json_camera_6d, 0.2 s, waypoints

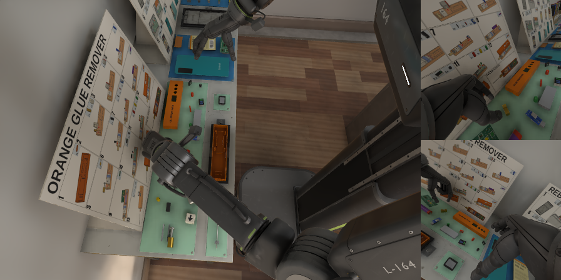R 13 -225 721, -4 63 78, -100 -7 1, 81, tips 13 -10 103, 18 89 104, 3 90 105, -11 90 102, -24 88 86. L -114 7 707, 18 8 98, 87 45 -20, 15, tips 13 -20 105, 13 -59 106, 5 -36 62, -8 -34 55, -18 -33 50. Base. Camera 687, 2 -45 -89
{"right": {"position": [0.013, -0.225, 0.721], "rotation": [-0.060, 0.777, -0.626, -0.998, -0.069, 0.010], "gripper": 0.081, "thumb": [0.013, -0.010, 0.103], "index": [0.018, 0.089, 0.104], "middle": [0.003, 0.090, 0.105], "ring": [-0.011, 0.090, 0.102], "little": [-0.024, 0.088, 0.086]}, "left": {"position": [-0.114, 0.007, 0.707], "rotation": [0.452, -0.892, -0.012, 0.873, 0.446, -0.200], "gripper": 0.015, "thumb": [0.013, -0.020, 0.105], "index": [0.013, -0.059, 0.106], "middle": [0.005, -0.036, 0.062], "ring": [-0.008, -0.034, 0.055], "little": [-0.018, -0.033, 0.050]}, "base": [0.000, 0.000, 0.000]}

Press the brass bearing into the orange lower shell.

{"right": {"position": [0.013, -0.224, 0.721], "rotation": [-0.050, 0.776, -0.629, -0.998, -0.061, 0.004], "gripper": 0.081, "thumb": [0.013, -0.010, 0.103], "index": [0.018, 0.089, 0.104], "middle": [0.003, 0.090, 0.105], "ring": [-0.011, 0.090, 0.102], "little": [-0.024, 0.088, 0.086]}, "left": {"position": [-0.105, 0.002, 0.726], "rotation": [0.453, -0.891, -0.006, 0.873, 0.445, -0.200], "gripper": 0.005, "thumb": [0.013, -0.028, 0.103], "index": [0.013, -0.049, 0.104], "middle": [0.005, -0.037, 0.061], "ring": [-0.008, -0.034, 0.054], "little": [-0.018, -0.033, 0.049]}, "base": [0.000, 0.000, 0.000]}
